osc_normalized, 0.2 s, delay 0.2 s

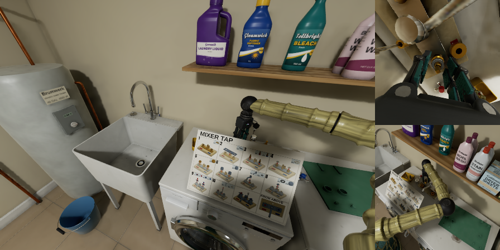R 748 -411 947, 0 0 -100, -30 95 0, 40. Base. Camera 138 -10 1477, 83 -9 -56, -11 -99 0

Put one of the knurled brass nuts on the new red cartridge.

[0.003, 0.001, 0.152, 0.000, 0.000, 0.000, 0.29, 0.000, 0.000, 0.000]
